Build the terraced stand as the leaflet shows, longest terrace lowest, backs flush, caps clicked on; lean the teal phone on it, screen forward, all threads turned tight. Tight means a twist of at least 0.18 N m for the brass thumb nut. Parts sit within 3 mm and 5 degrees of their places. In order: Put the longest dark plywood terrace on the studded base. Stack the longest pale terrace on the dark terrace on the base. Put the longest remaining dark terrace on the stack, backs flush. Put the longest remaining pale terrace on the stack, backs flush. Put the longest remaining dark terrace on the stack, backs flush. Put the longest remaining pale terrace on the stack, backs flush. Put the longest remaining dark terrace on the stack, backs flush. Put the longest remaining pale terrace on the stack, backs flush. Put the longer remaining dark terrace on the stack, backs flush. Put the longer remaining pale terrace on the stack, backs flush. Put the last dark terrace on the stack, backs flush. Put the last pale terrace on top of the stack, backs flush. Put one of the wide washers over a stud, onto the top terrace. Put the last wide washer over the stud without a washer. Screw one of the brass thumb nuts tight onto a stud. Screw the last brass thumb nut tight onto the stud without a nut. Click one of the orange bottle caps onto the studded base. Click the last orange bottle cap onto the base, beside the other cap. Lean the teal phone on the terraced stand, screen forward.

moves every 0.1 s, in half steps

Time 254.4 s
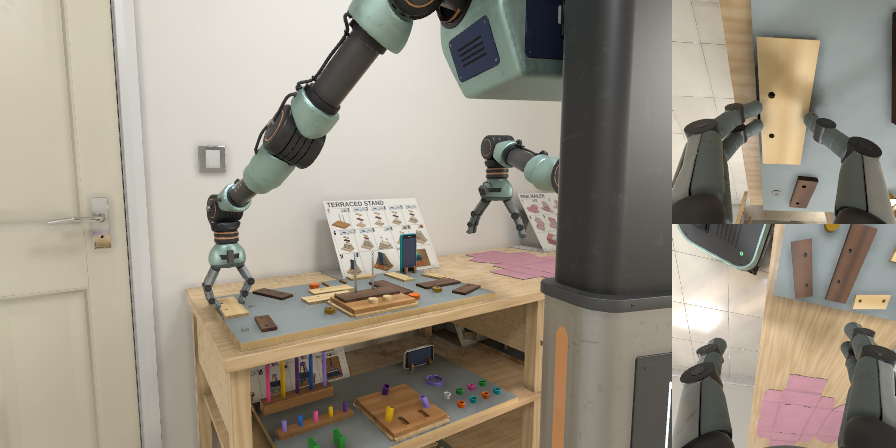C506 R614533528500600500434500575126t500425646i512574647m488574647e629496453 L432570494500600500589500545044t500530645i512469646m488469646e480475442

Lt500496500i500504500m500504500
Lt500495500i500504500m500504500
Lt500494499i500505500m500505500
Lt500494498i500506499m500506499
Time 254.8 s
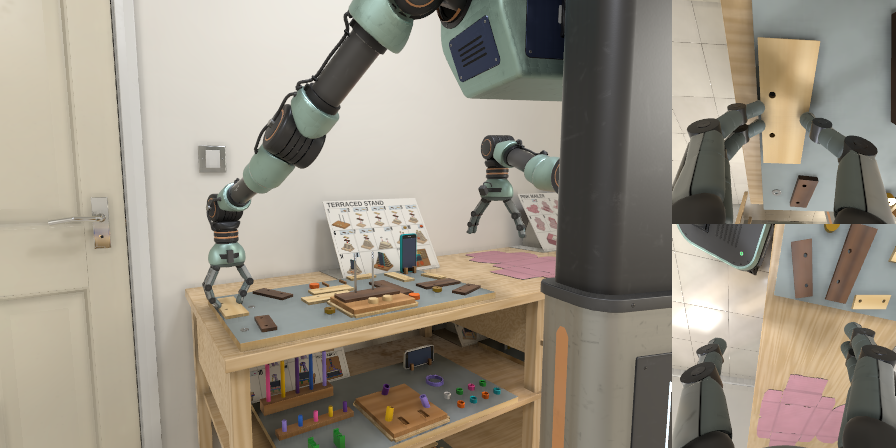C506 R614533528500600500434500575126t500425646i512574647m488574647e629496453 L431570494500600500589500545037t500526644i512472646m488472646e480475442

L505502497t500494499i500507499m500507499
Lt500493498i500507499m500507499
Lt500492498i500507499m500507499
Lt500491498i500508499m500508499
Lt500490498
Lt500489497i500509498m500509498
hold
L505500497t500488496i500511497m500510497
L507488498501506498500t500487496m500511498
L510472501501514498500t500486495i500512497m500512497
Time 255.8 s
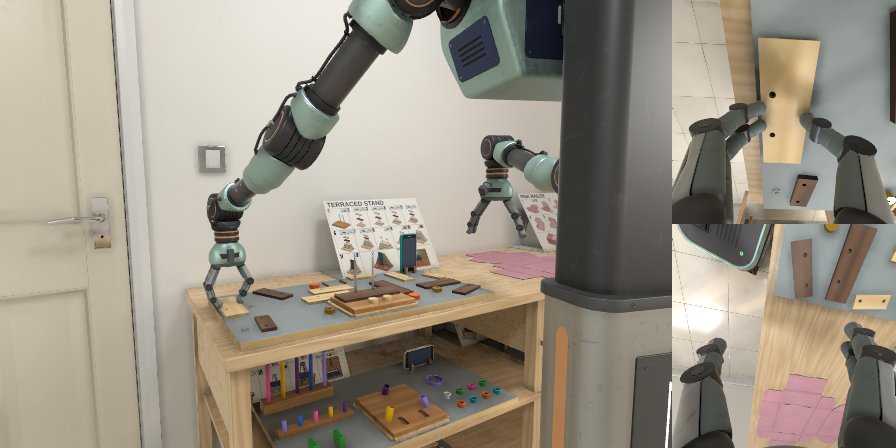C506 R614533528500600500434500575126t500425646i512574647m488574647e629496453 L432569494500600500590500544036t500526645i512473646m488473646e480476440

L529456509500528500500
L555448517500540500500t500484495i500513497m500513497
L576450524500546500500
L587454530500548500500t500482494i500515496m500514496
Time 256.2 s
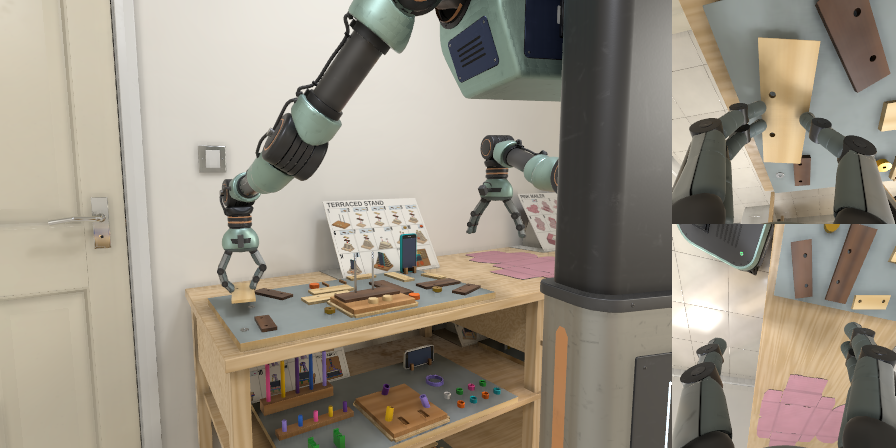C506 R614533528500600500434500575126t500425646i512574647m488574647e629496453 L442560498500600500598500519036t500526645i512473646m488473647e482482432

L592458533500546500500
L594462534501546498500t500481493i500516495m500516495
L593462529501546498500
L595460526500548500500
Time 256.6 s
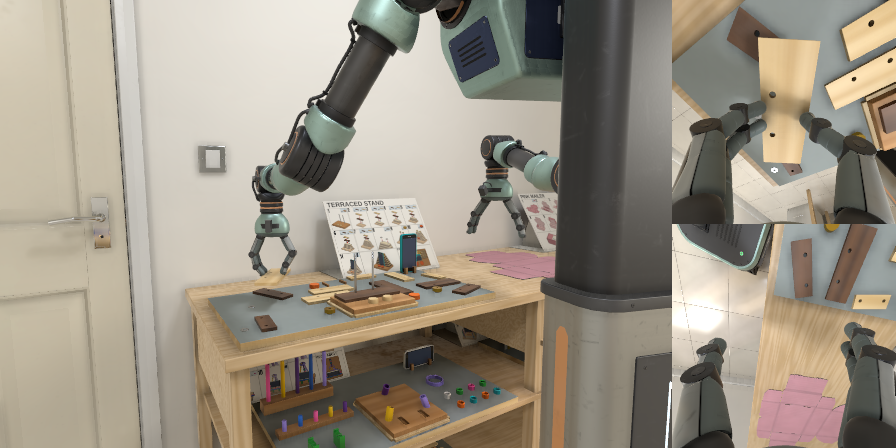C506 R614533528500600500434500575126t500425646i512574647m488574647e629496453 L461552505500600500599500484036t500526645i512473646m488473646e490487430

L597460518500546500500
L597460512498546499500
L597462504498546499500
L600462496501548498500
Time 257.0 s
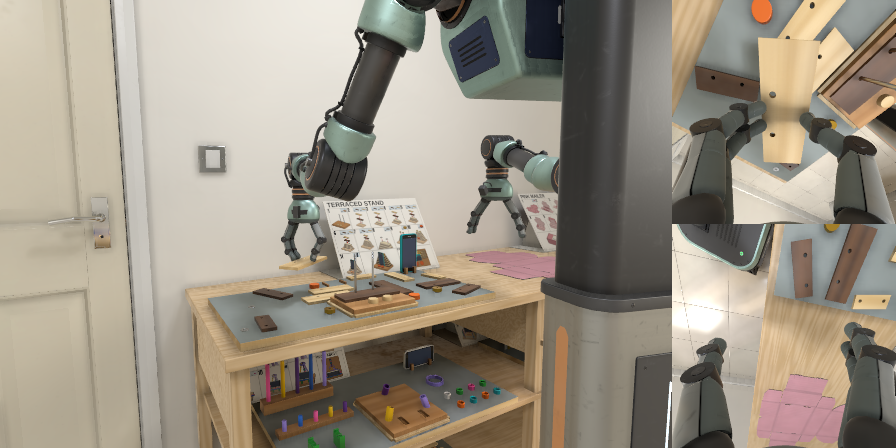C506 R614533528500600500434500575126t500425646i512574647m488574647e629496453 L481544508500600500587500452036t500526645i512473646m488473646e501492431

L598462489501546498500
L597462485500546500500
L598462483498546499500
L598466481498546499500
